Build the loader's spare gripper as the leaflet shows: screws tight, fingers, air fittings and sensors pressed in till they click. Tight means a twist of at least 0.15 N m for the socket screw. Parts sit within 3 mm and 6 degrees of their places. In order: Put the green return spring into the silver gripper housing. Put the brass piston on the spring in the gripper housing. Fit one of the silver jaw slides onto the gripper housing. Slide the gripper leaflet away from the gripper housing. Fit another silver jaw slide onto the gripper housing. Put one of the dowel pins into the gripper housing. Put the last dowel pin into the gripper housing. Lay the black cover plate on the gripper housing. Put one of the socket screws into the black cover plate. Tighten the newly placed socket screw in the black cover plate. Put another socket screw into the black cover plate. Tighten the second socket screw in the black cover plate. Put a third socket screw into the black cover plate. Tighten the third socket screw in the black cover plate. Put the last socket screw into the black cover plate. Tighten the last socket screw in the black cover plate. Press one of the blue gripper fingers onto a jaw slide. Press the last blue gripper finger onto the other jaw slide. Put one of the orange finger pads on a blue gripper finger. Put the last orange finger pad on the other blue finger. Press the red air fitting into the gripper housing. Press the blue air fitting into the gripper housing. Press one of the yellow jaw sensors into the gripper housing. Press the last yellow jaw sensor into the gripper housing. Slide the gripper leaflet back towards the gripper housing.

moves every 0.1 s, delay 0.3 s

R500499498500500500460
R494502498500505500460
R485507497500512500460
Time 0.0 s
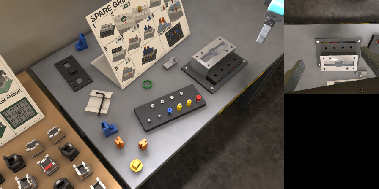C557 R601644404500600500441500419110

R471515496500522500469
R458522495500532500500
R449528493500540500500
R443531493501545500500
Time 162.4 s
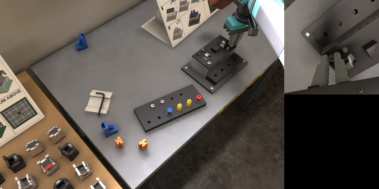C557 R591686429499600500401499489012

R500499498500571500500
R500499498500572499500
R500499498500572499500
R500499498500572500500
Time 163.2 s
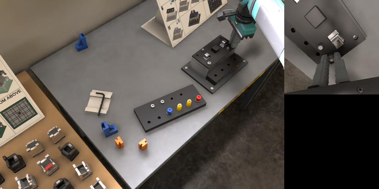C557 R591686429500600501485499599012

R500499499500572500500
R500499499500568500500
R500499499500549501500
hold
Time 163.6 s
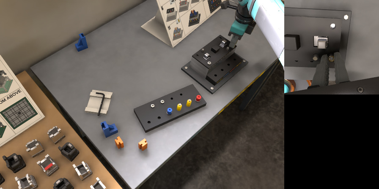C557 R591686429501600501562499578012

R500499499500509501500
hold
hold
hold
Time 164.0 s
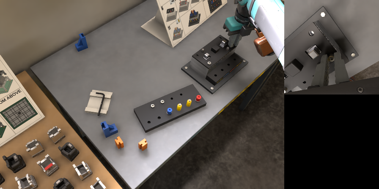C557 R591686429501600500596499528012

R500499499500490500510
R500499499500478500507
R500499499500460500500
R500498498500445500500
R500498498501434500500
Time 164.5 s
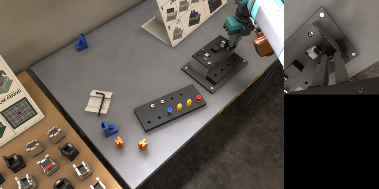C557 R591686429500600500595500530022

R500498498501429500500
R500498499501428500500
R500498499500428500500
R500498499500429500500
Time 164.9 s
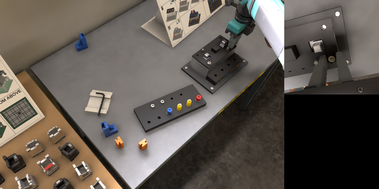C557 R591686429500600500568500573019

R500498499501429500500
R501498498501429500500
R501498498501428500500
R501499498500428500500
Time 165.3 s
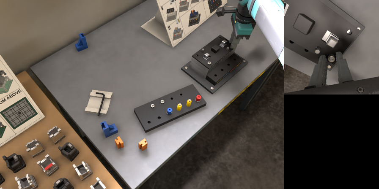C557 R591686429500600500483500599019

R500499499500428500500
R500499499500429501500
R500498499500429501500
R500498498500429501500
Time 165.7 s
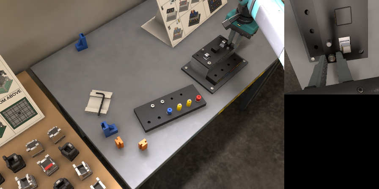C557 R591686429500600500422500563019

R500498498501428501500
R500498499501428501500
R501498499500428501500
R501498499500429500500
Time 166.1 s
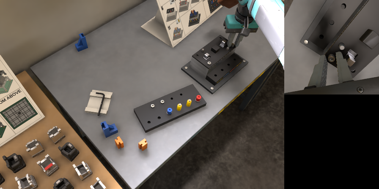C557 R591686429500600499403500477019

R501499499500429500500
R500498498500429500500
R500498498500429500500
R500498499499428500500
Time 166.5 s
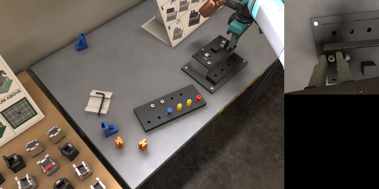C557 R591686429500600500442499418019

R500499499499428500500
R500499499499428500500
R500499499500429500500
R500498499500429500500
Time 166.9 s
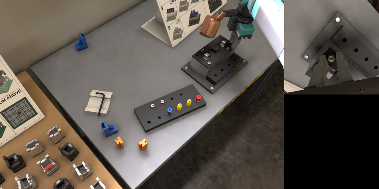C557 R591686429500600500530500405019

R501498499500433500500
R501498499500451500500
hold
hold
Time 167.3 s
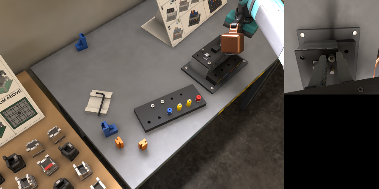C557 R591686429500600500585500448019

hold
R500499498500500499500
hold
hold
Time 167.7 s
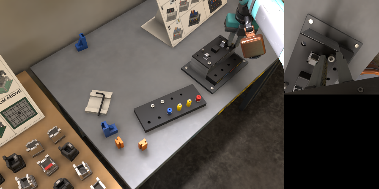C557 R591686429500600500599500488019

R500498499
R500498499500505500481
R500498499500514500500
R500498499500530500500
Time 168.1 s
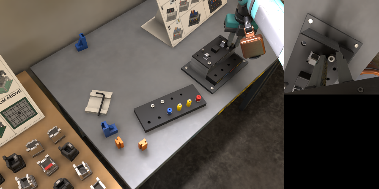C557 R591686429501600500599499488019

R500498499501548500500
R500498499501562500500
R500498498501569500500
R500499498501571501500
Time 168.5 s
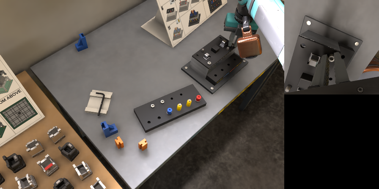C557 R591686429501600499597499475012

R500499498501571501500
R500499498501572501500
R500499498500572501500
R500499498500572501500
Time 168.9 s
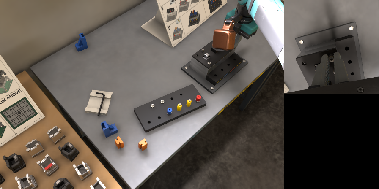C557 R591686429501600499555499417011

R500499498500571500500
R500499499500571500500
R500499499501571500500
R500499499501572500500
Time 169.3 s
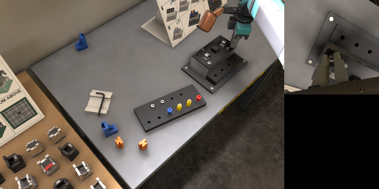C557 R591686429500600499477499403011

R500499499501572500500
R500499499500571500500
R500499499500571499500
R500499499500571499500
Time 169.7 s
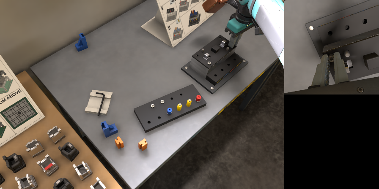C557 R591686429499600499413499450011

R500499499500572499500
R500499499500572499500
R500499499500572499500
R500499499500571499500
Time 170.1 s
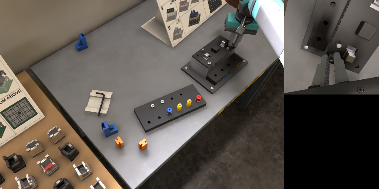C557 R591686429499600500404499529011

R500499499500571500500
R500499499500571500500
R500499499500572500500
R500499499500572500500
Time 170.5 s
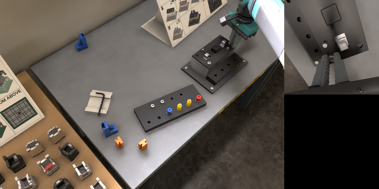C557 R591686429500600500465500594011

R500499499500571500500
R500499499500571500500
R500499498500571500500
R500499498500559500500
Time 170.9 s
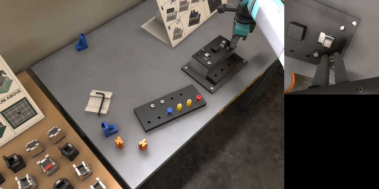C557 R591686429500600501536499593011

R500499498500538500500
hold
hold
hold
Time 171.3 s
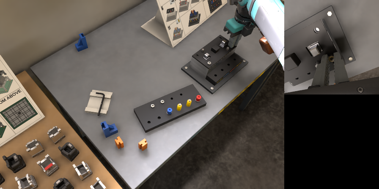C557 R591686429501600500592499540011

hold
R500499499500490500510
R500499499500478500508
R500498499500460500500
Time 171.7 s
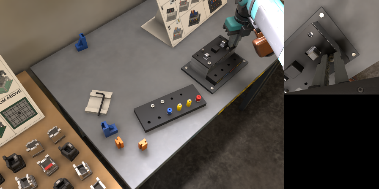C557 R591686429501600500597499526011

R501498499500446500500
R501498498500437500500
R500498498500433500500
R500498498500432500500
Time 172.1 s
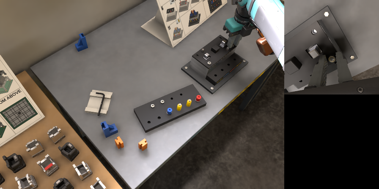C557 R591686429501600500586499551019

R500498499500431500500
R500498499500432500500
R500498499501432500500
R500498499501432500500
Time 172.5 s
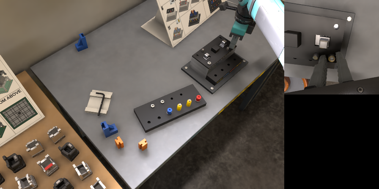C557 R591686429500600500527500596019

R500498498501431500500
R500498498500431500500
R500498498500432500500
R500498499500432501500
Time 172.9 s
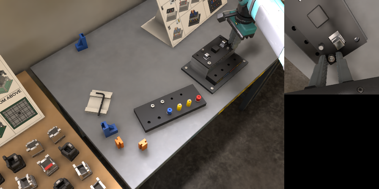C557 R591686429500600500460500592019

R501498499500432501500
R501498499500432501500
R501498499501432500500
R500498498501432500500
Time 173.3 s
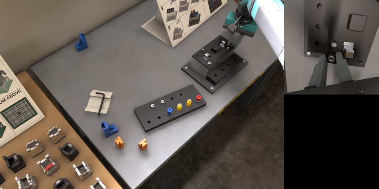C557 R591686429500600500407500537019

R500499498500435501500
R500499498500453501500
hold
R500498499500491500500
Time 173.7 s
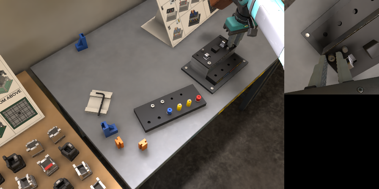C557 R591686429500600500408500461019

hold
R500498499
hold
R501498499500506500481
